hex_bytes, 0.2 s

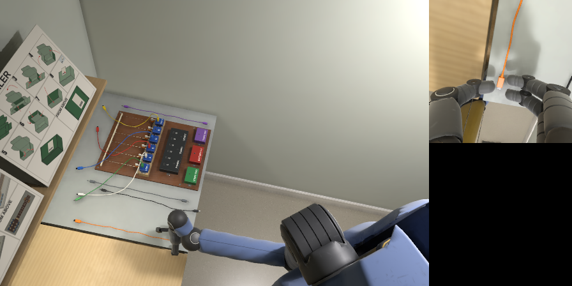R 12 1534 471, 1 100 0, 2 0 100, 19, tips 0 -21 159, 15 20 160, -15 20 160. Base. Camera 1557, 10 83 55, 99 -12 0

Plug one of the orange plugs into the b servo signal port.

83780A8258037FD81DE00800800800800800800800800800800800800
